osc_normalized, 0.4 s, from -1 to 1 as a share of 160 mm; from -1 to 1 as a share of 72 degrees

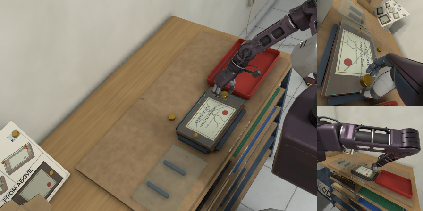R 434 -255 75, 1 0 -100, 56 83 0, 33, tips 12 16 105, 20 62 106, 6 62 105, -8 34 55, -18 33 50. Base. Camera 11 494 1089, 47 -43 -77, -79 -59 -15

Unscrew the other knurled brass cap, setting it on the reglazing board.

[0.004, -0.002, -0.002, 0.000, 0.000, 0.003, 0.46, -0.001, 0.041, 0.000, 0.002, -0.033, 0.002, 0.000, -0.026, -0.001, 0.000, 0.000, 0.000, 0.000, 0.000, 0.000, 0.000, 0.000, 0.000]
